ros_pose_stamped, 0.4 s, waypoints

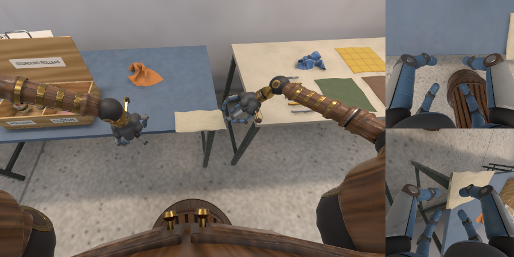R 634 -247 40, 5 62 -79, 61 60 51, 70, tips 0 -45 179, 44 0 179, 0 45 179, -44 0 179. L 528 247 74, 24 0 -97, 68 -71 16, 90, tips 0 55 179, 55 0 179, 0 -55 179, -54 0 179. Base. Camera 105 -5 793, 51 -3 -86, -7 -100 0
right_pose: {position: {x: 0.6336, y: -0.2466, z: 0.0397}, orientation: {x: -0.315, y: -0.891, z: -0.317, w: 0.084}}
right_gripper: {position: 0.0699}
right_thumb: {thumb_x: 0.0000, thumb_y: -0.0447, thumb_z: 0.1787}
right_index: {index_x: 0.0444, index_y: 0.0003, index_z: 0.1788}
right_middle: {middle_x: 0.0000, middle_y: 0.0447, middle_z: 0.1787}
right_ring: {ring_x: -0.0443, ring_y: 0.0002, ring_z: 0.1788}
left_pose: {position: {x: 0.5278, y: 0.2467, z: 0.0744}, orientation: {x: 0.919, y: 0.375, z: 0.111, w: 0.044}}
left_gripper: {position: 0.0902}
left_thumb: {thumb_x: 0.0000, thumb_y: 0.0548, thumb_z: 0.1788}
left_index: {index_x: 0.0547, index_y: 0.0000, index_z: 0.1786}
left_middle: {middle_x: 0.0000, middle_y: -0.0549, middle_z: 0.1790}
left_ring: {ring_x: -0.0543, ring_y: 0.0003, ring_z: 0.1785}
base: {forward: 0.0000, left: 0.0000, turn_left: 0.000}

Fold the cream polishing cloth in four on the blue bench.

right_pose: {position: {x: 0.6275, y: -0.2326, z: 0.0132}, orientation: {x: -0.359, y: -0.862, z: -0.330, w: 0.137}}
right_gripper: {position: 0.0693}
right_thumb: {thumb_x: 0.0000, thumb_y: -0.0448, thumb_z: 0.1786}
right_index: {index_x: 0.0444, index_y: 0.0002, index_z: 0.1787}
right_middle: {middle_x: 0.0000, middle_y: 0.0443, middle_z: 0.1787}
right_ring: {ring_x: -0.0444, ring_y: 0.0002, ring_z: 0.1788}
left_pose: {position: {x: 0.5050, y: 0.2700, z: 0.0627}, orientation: {x: 0.913, y: 0.373, z: 0.151, w: 0.063}}
left_thumb: {thumb_x: 0.0000, thumb_y: 0.0549, thumb_z: 0.1788}
left_index: {index_x: 0.0553, index_y: 0.0000, index_z: 0.1786}
left_middle: {middle_x: 0.0000, middle_y: -0.0552, middle_z: 0.1789}
left_ring: {ring_x: -0.0543, ring_y: 0.0003, ring_z: 0.1784}
base: {forward: -0.0004, left: -0.0001, turn_left: 0.000}
